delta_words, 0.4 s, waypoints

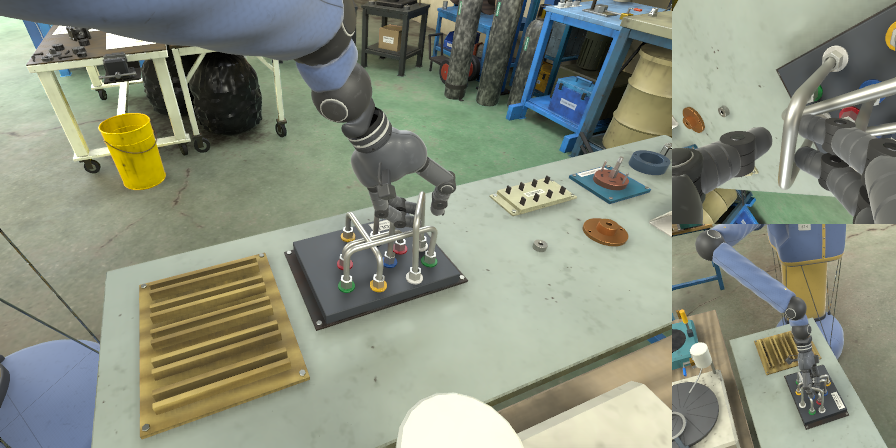R 142 411 541, 52 84 16, -84 48 23, 19, tips 0 -22 176, 15 19 178, -15 20 178. Camera 562, -1 63 78, 100 1 0

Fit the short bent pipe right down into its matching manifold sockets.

R left 1 up 2 open 1t500500500i500502500m500500500
